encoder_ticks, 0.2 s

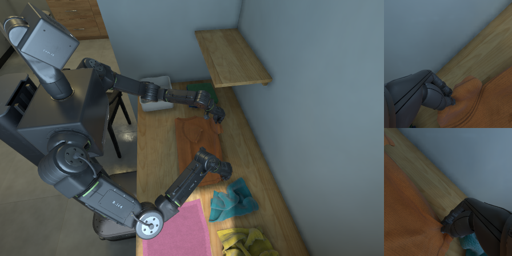R joints 37 28 -45 91 20 -72 42, 591 -152 32, 0 0 -100, 100 0 0, 0, tips 12 33 105, 18 42 106, 5 42 106, -11 38 102, -24 40 92. L joints 43 19 -40 79 19 -72 34, 641 137 59, 0 0 -100, -100 -1 0, 0, tips 12 -33 105, 18 -44 106, 4 -42 107, -10 -38 103, -23 -40 92. Torso joints 711. Base. Camera 371 -509 864, 12 61 -78, 99 -17 2
2471,2368,1534,3086,2281,1234,2525,0,12,33,105,18,42,106,5,42,106,-11,38,102,-24,40,92,2539,2261,1597,2945,2263,1223,2436,0,12,-33,105,18,-44,106,4,-42,107,-10,-38,103,-23,-40,92,711,0,0,2048

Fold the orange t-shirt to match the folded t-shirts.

2463,2382,1538,3126,2283,1210,2533,0,18,70,83,15,21,96,4,31,100,-11,38,102,-24,40,92,2507,2300,1600,3069,2269,1152,2468,0,18,-69,83,15,-24,96,4,-29,100,-10,-39,102,-23,-41,92,711,0,0,2048
